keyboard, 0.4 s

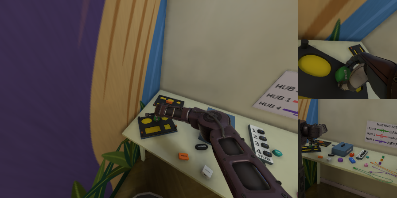R 57 577 467, 0 100 0, 4 0 100, 37, tips 13 13 104, 20 62 105, 6 62 105, -9 36 47, -18 35 43. Base. Camera 1395, 0 65 76, 100 0 0

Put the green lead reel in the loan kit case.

> d1 f3 x14 thumb -1 -4 0 index 0 2 0 middle 0 2 0
